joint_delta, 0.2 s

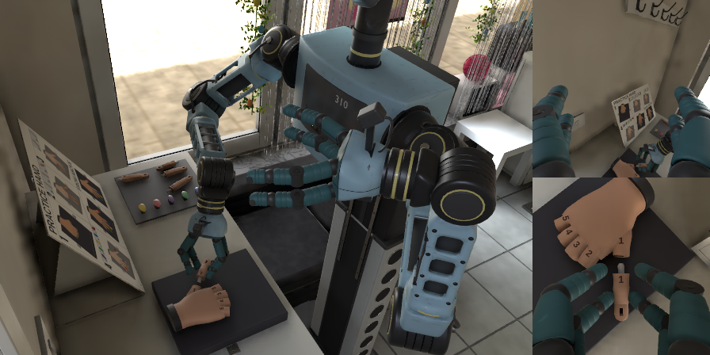R joints 35 38 -69 120 -147 68 -62, 405 -23 960, 34 35 -87, 72 -69 0, 29, tips 19 -22 131, 19 22 131, -19 16 131, -19 -16 131. L joints 39 33 28 129 -86 91 -86, 411 231 1451, 61 -79 -10, -78 -62 11, 112, tips 19 66 131, 19 -66 131, -19 -66 131, -19 66 131. Torso joints 841. Base. Camera 695 618 1804, -44 -63 -63, -85 53 6

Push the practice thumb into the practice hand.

R498500499497498496500501t500499500i500500500m500492497r500508497 B500500500
